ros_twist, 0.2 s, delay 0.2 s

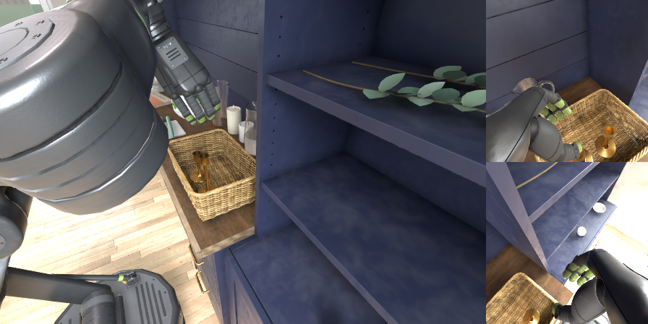R 428 -172 410, 30 44 -85, 25 -89 -37, 44, tips 15 17 124, 21 76 126, 4 76 125, -12 77 122, -27 79 109. L 476 105 314, -7 -42 -91, -98 17 0, 47, tips 15 -16 124, 21 -78 126, 4 -77 125, -12 -78 122, -27 -80 109. Camera 283 -618 584, 38 72 -57, 88 -48 -2

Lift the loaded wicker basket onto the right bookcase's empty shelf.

right_twist: {linear: {x: -0.010, y: 0.008, z: -0.052}, angular: {x: 0.18, y: 0.23, z: -0.35}}
right_gripper: {position: 0.044}
right_thumb: {thumb_x: 0.000, thumb_y: 0.000, thumb_z: 0.000}
right_index: {index_x: 0.000, index_y: 0.000, index_z: 0.000}
right_middle: {middle_x: 0.000, middle_y: 0.000, middle_z: 0.000}
right_ring: {ring_x: 0.000, ring_y: 0.000, ring_z: 0.000}
right_little: {little_x: 0.000, little_y: 0.000, little_z: 0.000}
left_twist: {linear: {x: -0.004, y: 0.007, z: -0.007}, angular: {x: 0.00, y: 0.00, z: 0.00}}
left_gripper: {position: 0.047}
left_thumb: {thumb_x: 0.000, thumb_y: 0.000, thumb_z: 0.000}
left_index: {index_x: 0.000, index_y: 0.000, index_z: 0.000}
left_middle: {middle_x: 0.000, middle_y: 0.000, middle_z: 0.000}
left_ring: {ring_x: 0.000, ring_y: 0.000, ring_z: 0.000}
left_little: {little_x: 0.000, little_y: 0.000, little_z: 0.000}
